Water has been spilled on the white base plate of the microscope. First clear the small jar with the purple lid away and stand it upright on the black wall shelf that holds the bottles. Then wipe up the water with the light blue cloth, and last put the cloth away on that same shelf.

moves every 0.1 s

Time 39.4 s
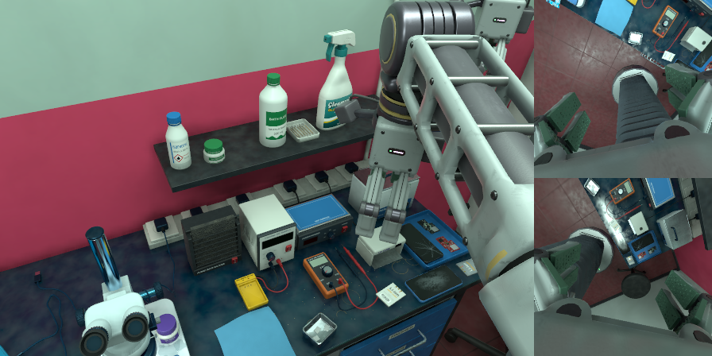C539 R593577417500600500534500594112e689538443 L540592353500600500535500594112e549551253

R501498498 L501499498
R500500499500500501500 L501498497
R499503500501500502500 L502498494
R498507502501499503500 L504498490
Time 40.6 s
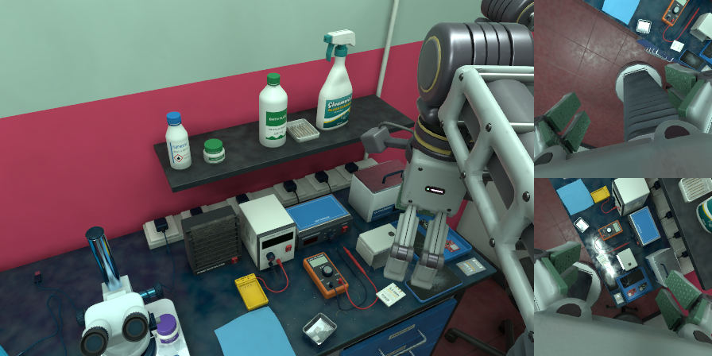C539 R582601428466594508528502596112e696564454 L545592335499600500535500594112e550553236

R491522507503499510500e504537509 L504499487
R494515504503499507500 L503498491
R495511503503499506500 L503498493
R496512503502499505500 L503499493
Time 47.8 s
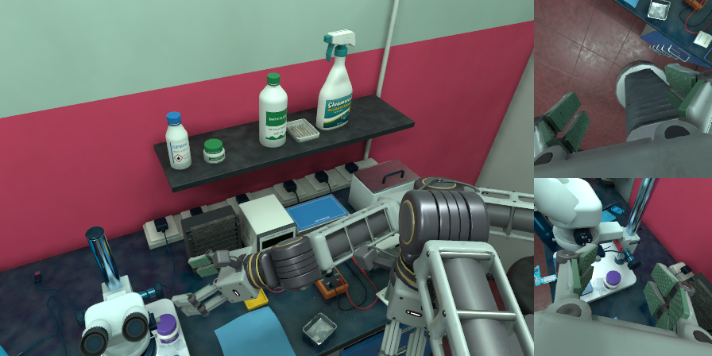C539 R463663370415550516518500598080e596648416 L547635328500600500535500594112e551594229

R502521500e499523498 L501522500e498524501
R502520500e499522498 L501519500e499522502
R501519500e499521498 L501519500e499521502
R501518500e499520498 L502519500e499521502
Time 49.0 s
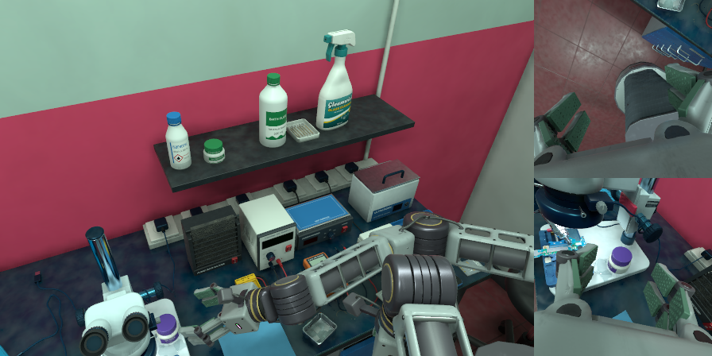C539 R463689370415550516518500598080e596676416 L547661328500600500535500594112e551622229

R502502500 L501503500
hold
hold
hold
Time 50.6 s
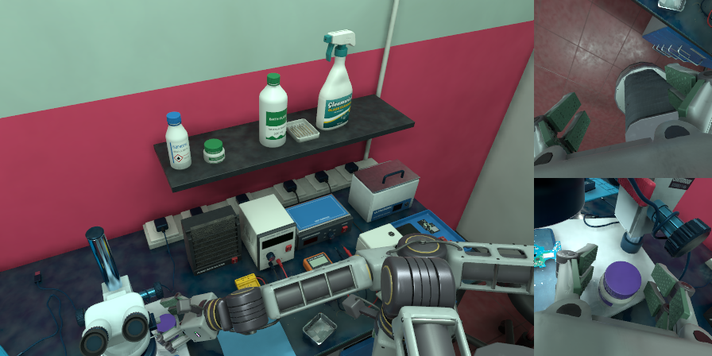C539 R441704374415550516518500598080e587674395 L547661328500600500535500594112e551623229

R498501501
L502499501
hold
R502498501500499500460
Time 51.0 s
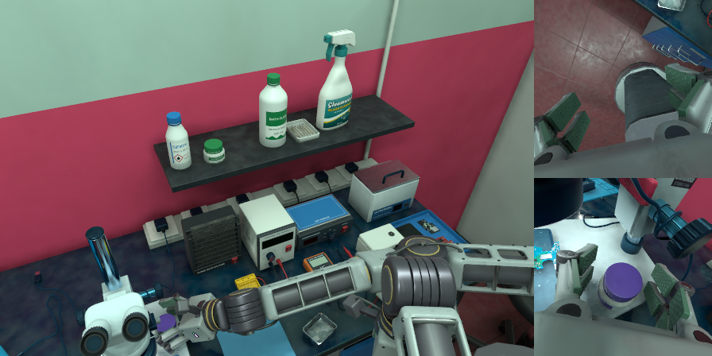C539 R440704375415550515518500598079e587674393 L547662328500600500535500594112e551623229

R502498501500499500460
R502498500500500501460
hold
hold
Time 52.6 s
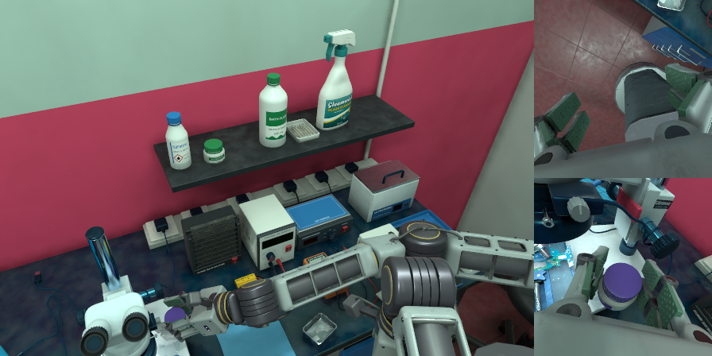C539 R448694373414550515517500598052e589672403 L547662328500600500535500594112e551623229

R534471495
R537469499500501500500e512498527
R538468504500502499500e513496526
R537469513500504499500
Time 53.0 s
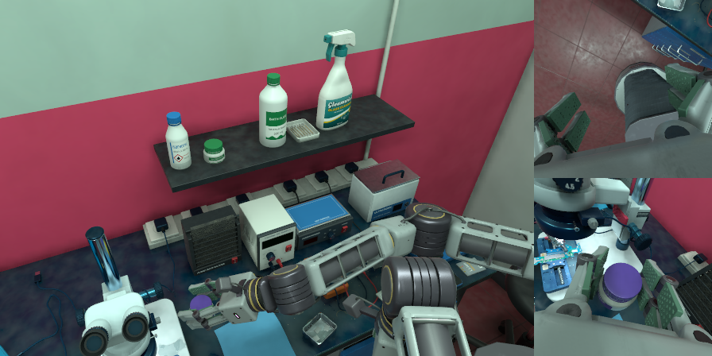C539 R465682373415550517519500598052e596670417 L547662328500600500535500594112e551623229

R536471521500506500500
R536472527500507500500
R536473531500508500500
R536474533500508500500
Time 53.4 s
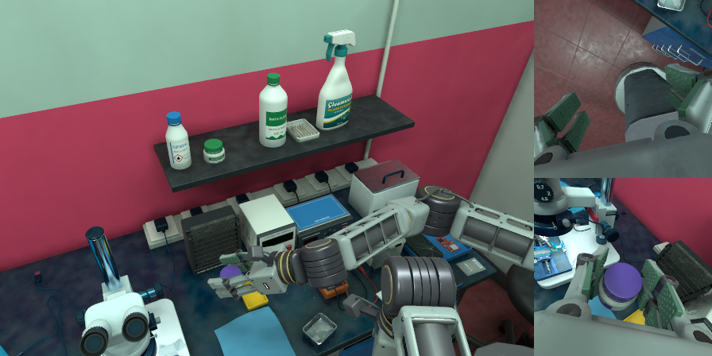C539 R480670385417549526530500596052e604666430 L547662329500600500535500594112e551623229

R536475533500509499500
R536474533499509499500
R536473532500508500500e520495519
R536474533500508500500
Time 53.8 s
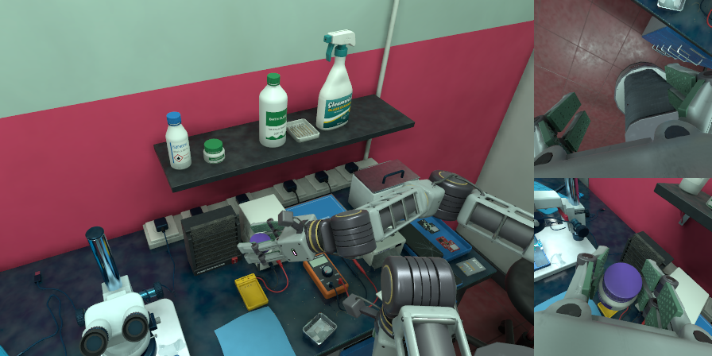C539 R494661398420549534539500592052e613663440 L547662329500600500535500594112e551623229

R536475533500509500500
R536474533500509500500
R536474532500509499500
R536473532500509499500
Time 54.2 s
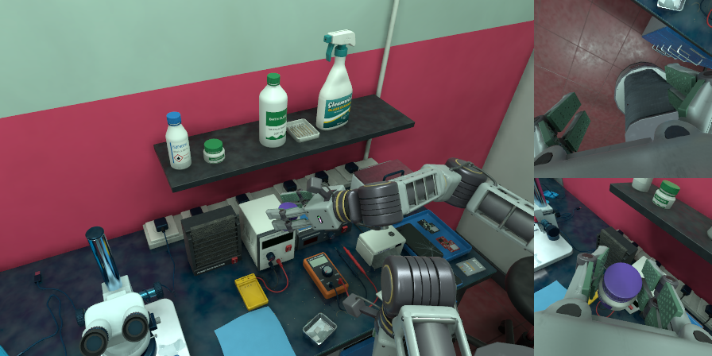C539 R512650414426550545552500585052e624659448 L548662329500600500535500594112e551623229

R537474532500508500500
R537475533500508500500
R536475533500508499500
R537478533500508499500
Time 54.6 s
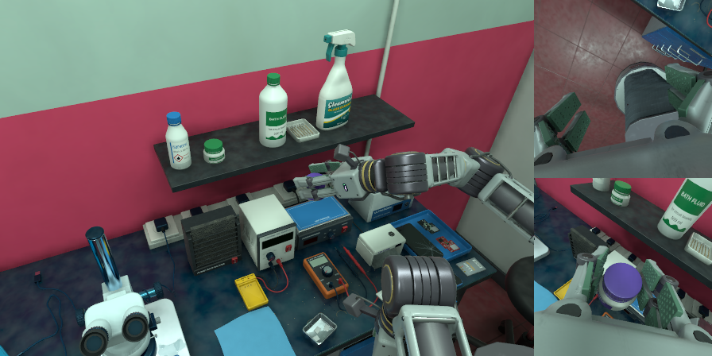C539 R527640428432550553561500579052e635655454 L548662329500600500535500594112e551623229

R538481534500508500500
R538486535500508500500
R539488535500508500500
R539490535500507500500
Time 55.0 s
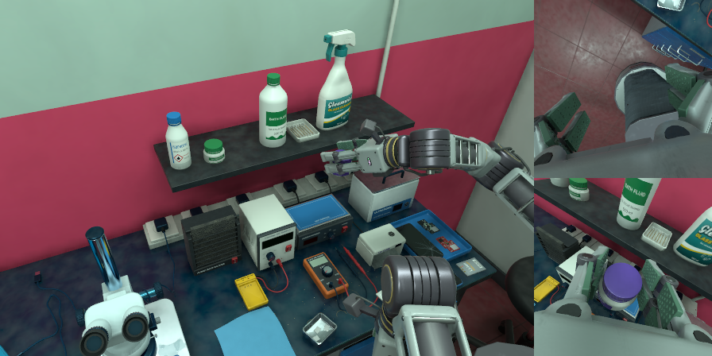C539 R544635444438550561570500571052e650654459 L548662329500600500535500594112e551623229

R539490535500507500500
R540491535500507500500
R539491535500507500500
R539492535500507499500
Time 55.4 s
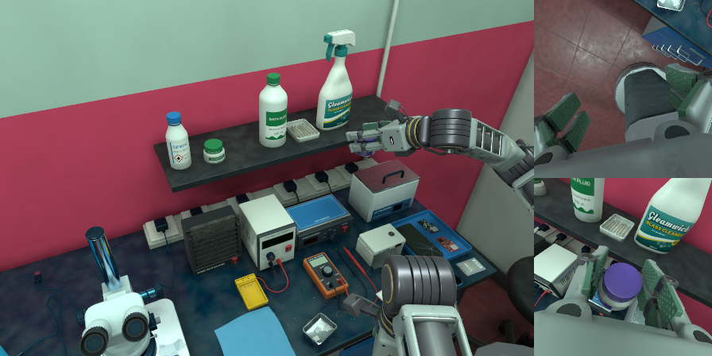C539 R561632460444550567577500564052e667655461 L548662329500600500535500594112e551623229

R539492535500507499500
R539491534500507500500
R539491534500507500500
R538492535500507500500
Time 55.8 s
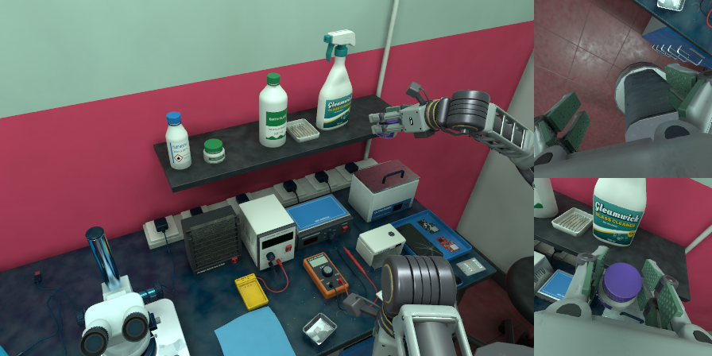C539 R578629476452550572583500556052e683655461 L548662329500600500535500594112e551623229

R534493536500506500500
R526495538500505500500
R516498541500504500500
R504501544
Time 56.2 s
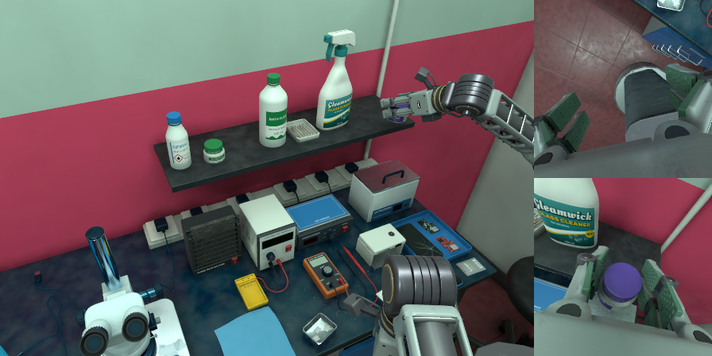C539 R587628494457550575587501550052e694656459 L548661329500600500535500594112e551623229

R495503546501501500500
R491507542
R491509535
R493510524
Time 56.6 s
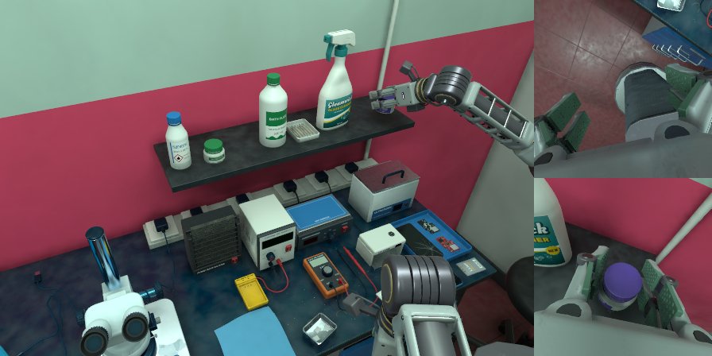C539 R584632512457550575587500549052e693656459 L547662329500600500535500594112e551623229

R496511514
R498510505
R499506500
R500501498
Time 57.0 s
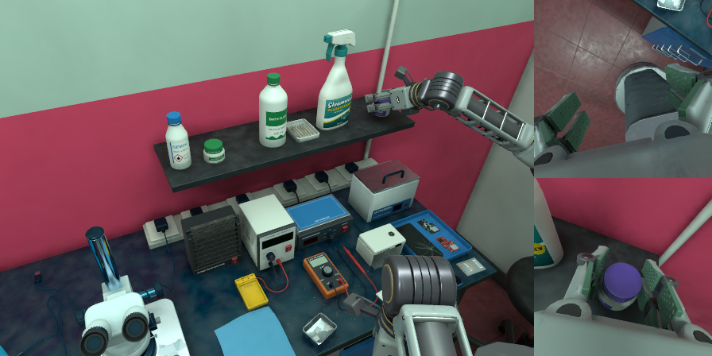C539 R583636515457550575587500550052e694657459 L548662329500600500535500594112e551623229

R501499498
hold
hold
hold
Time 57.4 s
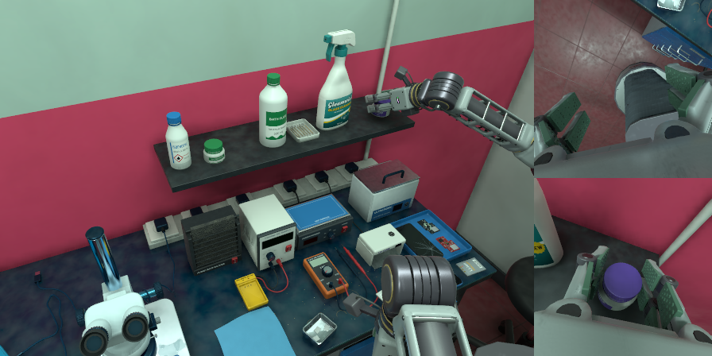C539 R583637515457550575587500550052e694657459 L548662329500600500535500594112e551623229

hold
R500497498
R500497497
R500497497
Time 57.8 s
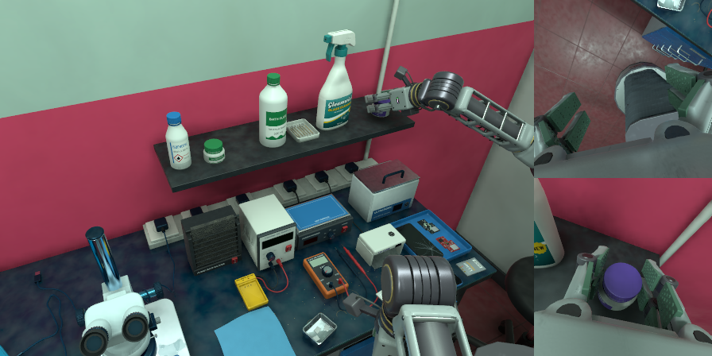C539 R583636515457550575587500550052e694657459 L548662329500600500535500594112e551623229

hold
hold
hold
R501499498
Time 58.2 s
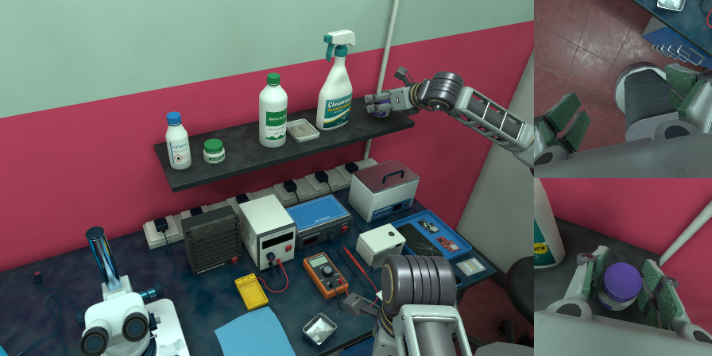C539 R582636515457550575587500550052e694657459 L548662329500600500535500594112e551623229

R501502498
R501504499
R500504499
R500503498
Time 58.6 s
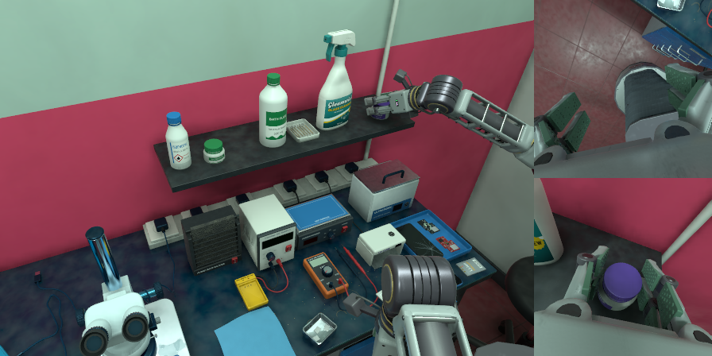C539 R582639515457550575587500550052e695657459 L548662329500600500535500594112e551623229

R500503498
R501503498
R501498498
hold
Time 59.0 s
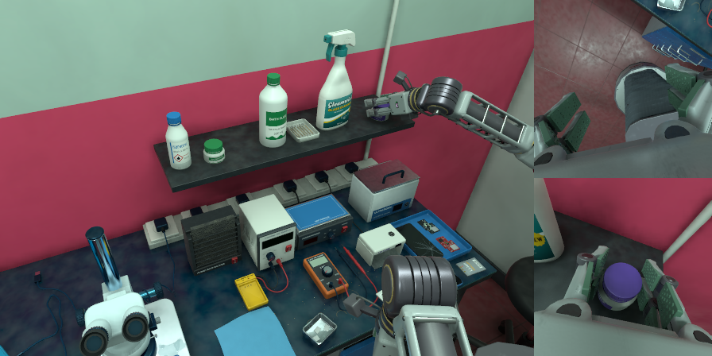C539 R582640514457550575587500550052e696657458 L548661329500600500535500594112e551623229

R500498500
hold
hold
hold
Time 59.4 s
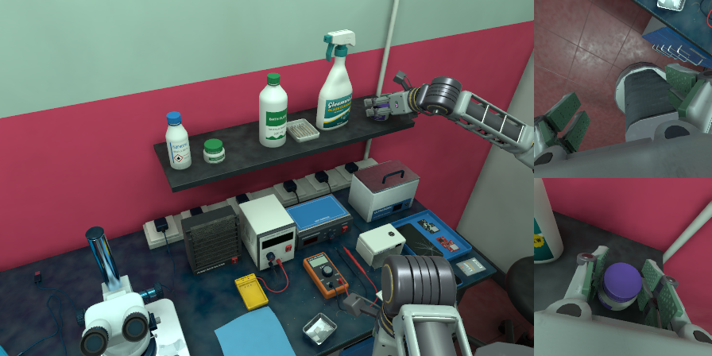C539 R582640514457550575587500550052e695657458 L548662329500600500535500594112e551623229

R501498499500500500523
hold
hold
hold
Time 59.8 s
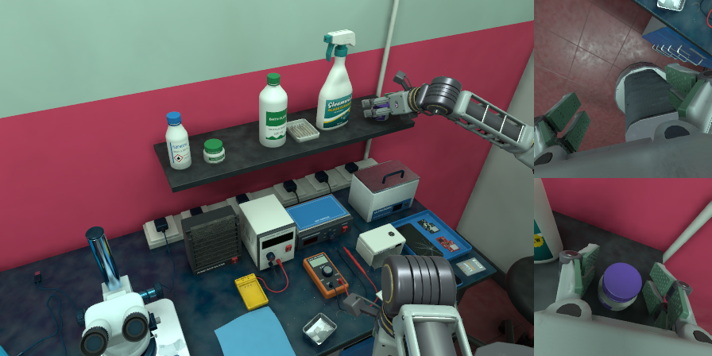C539 R582640515457550575587500550075e695657458 L548662329500600500535500594112e551623229

hold
hold
R502496496
R503493493
